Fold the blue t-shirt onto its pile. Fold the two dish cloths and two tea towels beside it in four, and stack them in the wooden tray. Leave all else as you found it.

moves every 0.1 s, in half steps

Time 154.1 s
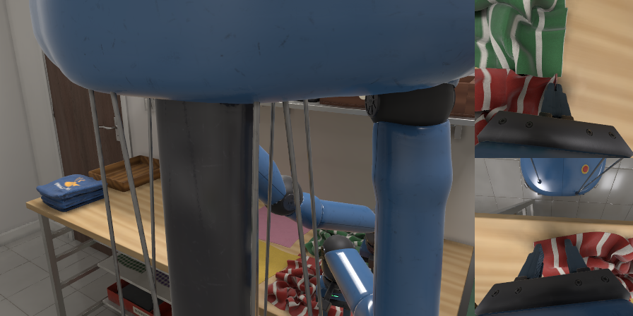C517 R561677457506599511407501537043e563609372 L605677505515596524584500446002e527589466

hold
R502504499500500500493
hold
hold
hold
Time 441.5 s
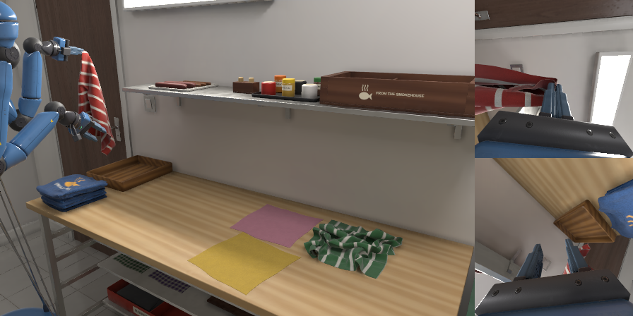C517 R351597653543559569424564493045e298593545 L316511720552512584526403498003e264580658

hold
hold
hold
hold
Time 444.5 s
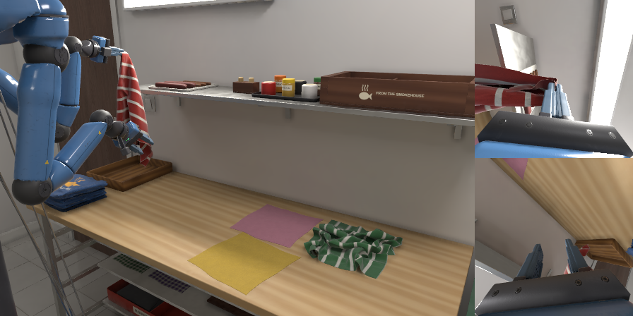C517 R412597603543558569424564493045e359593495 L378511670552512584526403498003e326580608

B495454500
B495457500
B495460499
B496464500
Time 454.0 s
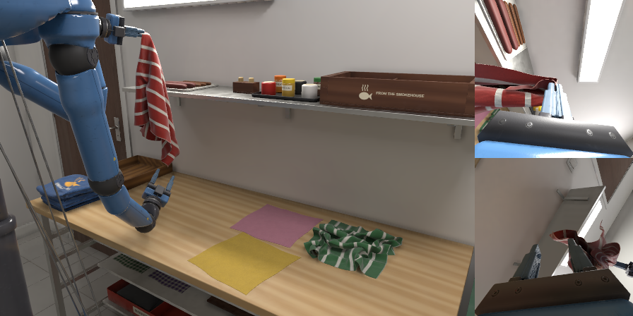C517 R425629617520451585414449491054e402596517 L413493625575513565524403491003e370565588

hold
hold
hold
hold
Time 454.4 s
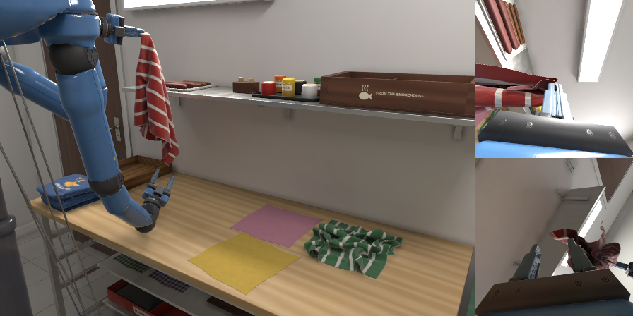C517 R425629617520451585414449491054e402596517 L413493625575513565524403491003e370565588

hold
hold
hold
hold
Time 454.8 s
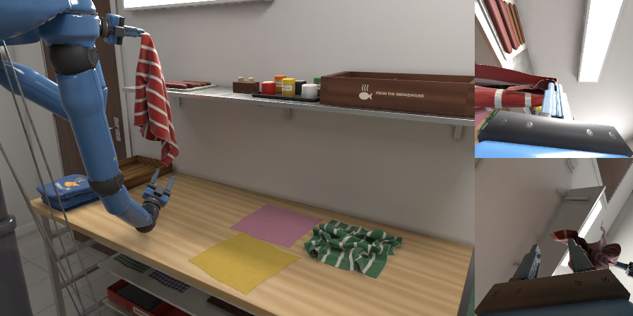C517 R425629617520451585414449491054e402596517 L413493625575513565524403491003e370565588

hold
hold
hold
hold
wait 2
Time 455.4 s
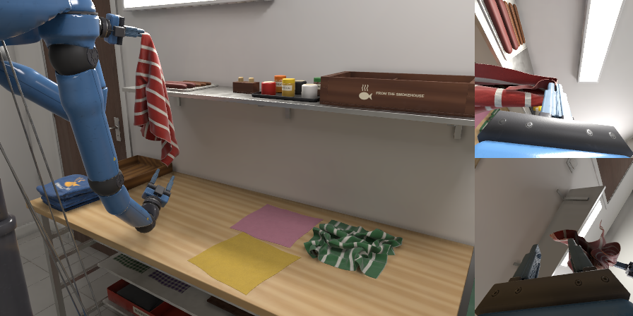C517 R425629617520451585414449491054e402596517 L413493625575513565524403491003e370565588

hold
hold
hold
hold
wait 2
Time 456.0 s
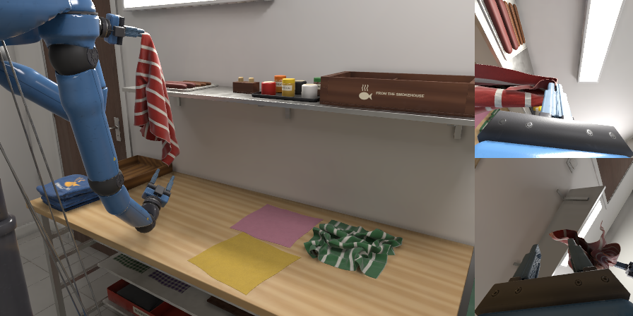C517 R425629617520451585414449491054e402596517 L413493625575513565524403491003e370565588

R499494507500500500497
R501488515500500500495
R502482526
R503480532500500500495
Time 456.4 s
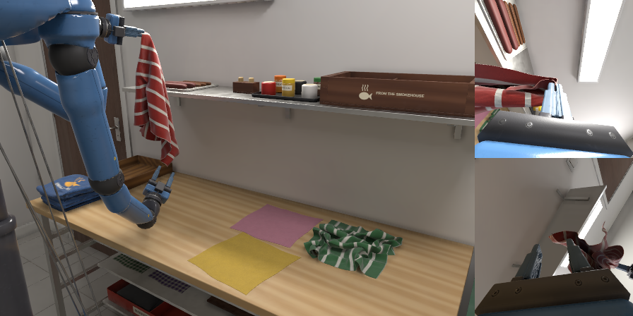C517 R425626621520451585414449491047e402596518 L413493625575513565524403491003e370565588

R504478534
R507476535
R509478534
R508480532500500500497
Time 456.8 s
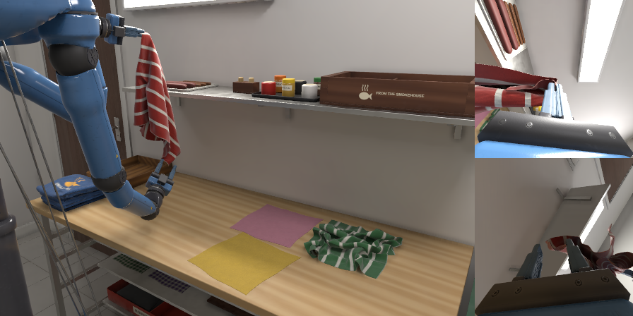C517 R427621629520451585414449491044e403595522 L413493625575513565524403491003e370565588

R508484528
R506490520
R503494510
hold
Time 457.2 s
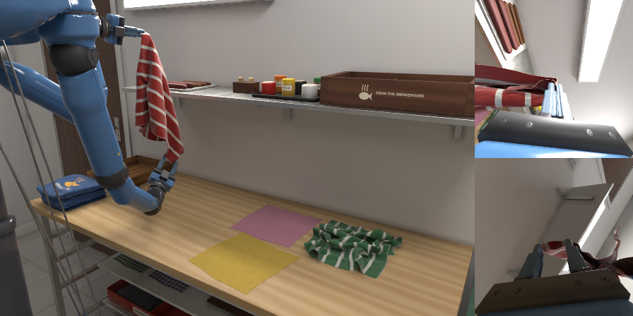C517 R428619632520451585414449491044e403594525 L413493625575513565524403491003e370565588

hold
R499500498500500500460
R499500498500500500490
R500500500500500500490
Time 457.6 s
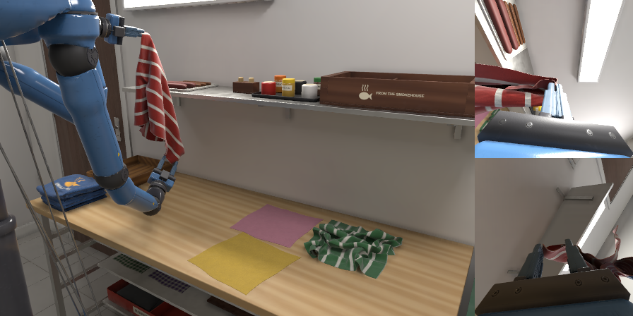C517 R428619632520451585414449491044e403595525 L413493625575513565524403491003e370565588

R500498500500500500490
hold
R499500498500500500490
R499500498500500500491
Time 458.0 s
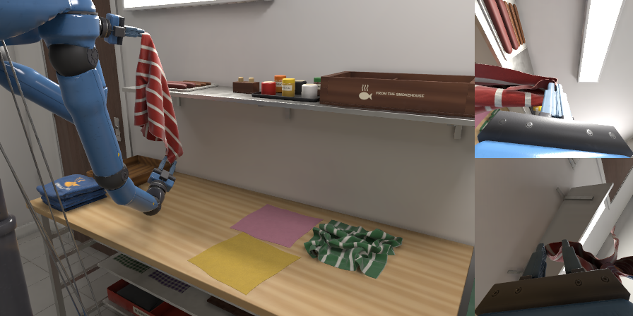C517 R428619632520451585414449491034e403595524 L413493625575513565524403491003e370565588

R500500500500500500490
R500500500500500500490
R500498500500500500490
R500498500500500500490
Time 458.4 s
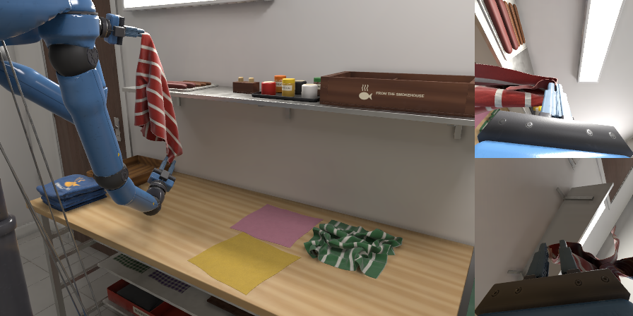C517 R428619632520451585414449491024e403595524 L413493625575513565524403491003e370565588

R500500500500500500490
R500500500500500500490
R500498500500500500492
R499498498500500500495
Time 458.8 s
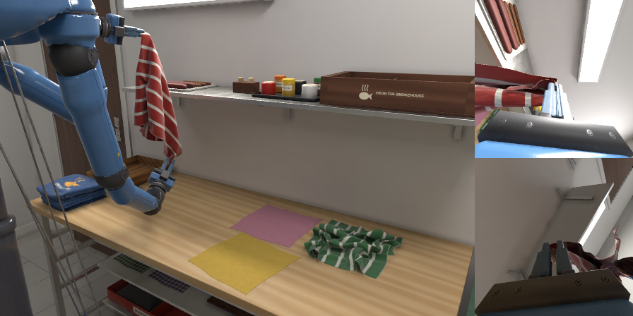C517 R428619632520451585414449491014e403595524 L413493625575513565524403491003e370565588

R499500498500500500493
R498500501500500500493
hold
hold
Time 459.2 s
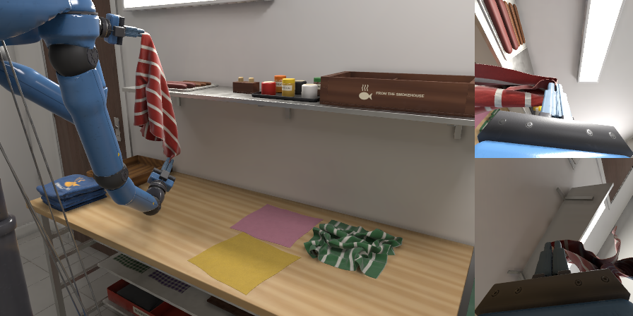C517 R428619632520451585414449491006e403595524 L413493625575513565524403491003e370565588

hold
hold
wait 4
R501498497
R506498495500500504500 L497500504499500498500
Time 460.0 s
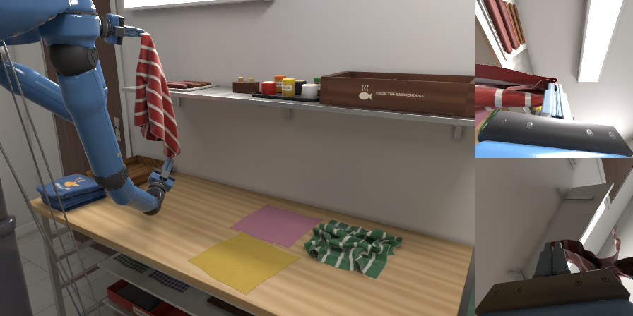C517 R428619632521451585415449491006e403595524 L413493625575513565524403491003e370565588

R512496489500500509500 L497500506
R521492484501500515500 L494500510496500497500
R529490478501500520500 L493500513494500497500
R536484474502502526500 L493502517493500495500
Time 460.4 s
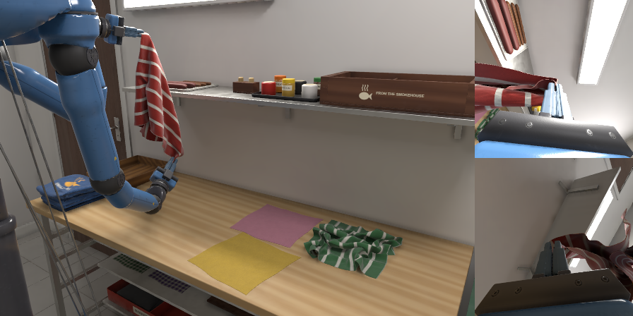C517 R434617628527454584422438491006e403596518 L411493628575513565522403495003e369565590

R541482470502502530500 L492504520490498494500
R541480470503500532500 L490506521490498494500
R541478470504500534500 L490508521490500494500
R539476471504500534500 L490510519490500494500
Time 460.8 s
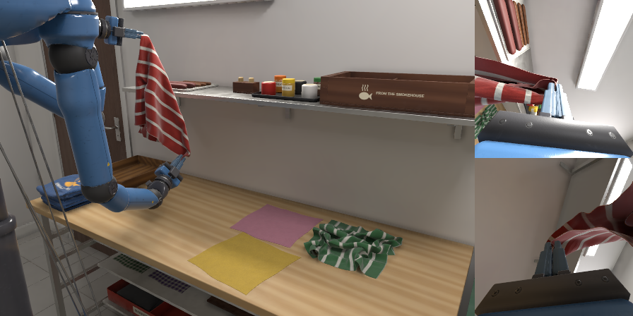C517 R443613622538460583440421489006e400598507 L410495633575515564517402503003e366566594

R534476474504498534500 L490510519490500494500
R531476477507496535500 L490510519489498492500
R528474481507496535500 L490512519489498492500
R523472484506496533500 L490514516492500493500
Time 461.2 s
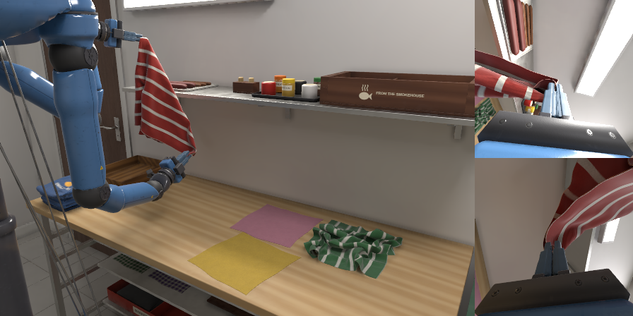C517 R449608617545467583461409485006e398598498 L408497636576516564513401510003e361568598

R518470486509494534500 L489514517492500493500
R515470490509492534500 L489516517490498494500
R512468494509492534500 L489518514490498494500
R512464494509492534500 L489518514490500494500
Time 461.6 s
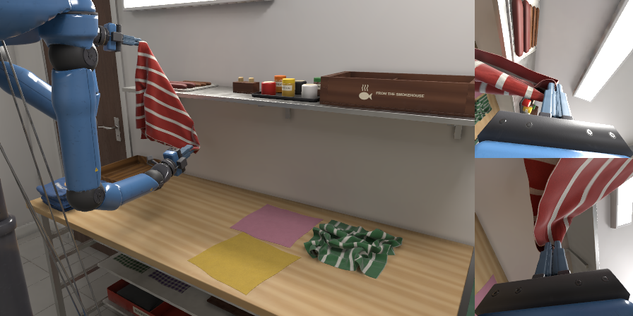C517 R453600615548475584490403477006e396598493 L405502641576517563507402518003e356571599

R511460494510492533500 L489518514490500494500
R510458493512492532500 L489518513490498494500
R511458494512490532500 L489520513490498494500
R509454495512490532495 L488522511490500494500
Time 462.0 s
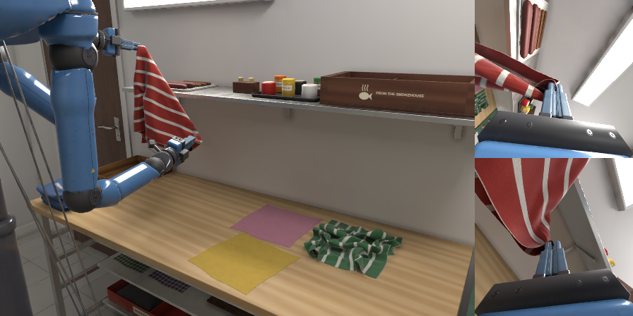C517 R455592614548480585514406470005e394598491 L403506643576518562503403524003e351574600

R509452495511490530500 L488520511490500494500
R507460496510492524500 L491516509491500496500
R504468498509492518500 L494514505494500497500
R502470499507492514500 L493512504495498496500
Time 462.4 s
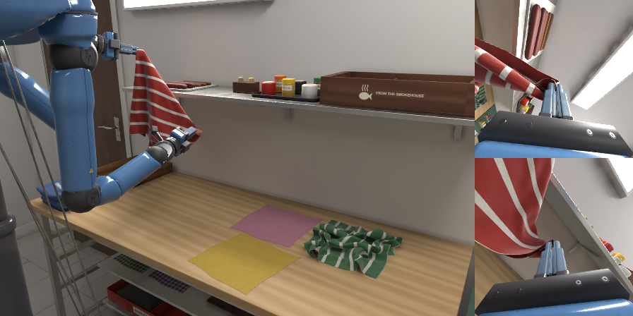C517 R456583613545482587535414464003e394598491 L401510645577520561500405531003e347577600

R506466499507494517500 L491514505493498495500
R508458498510492524500 L490518507490500494500
R507448496512490528500 L488524508487500493500
R505446497512488528500 L486528507484498490500
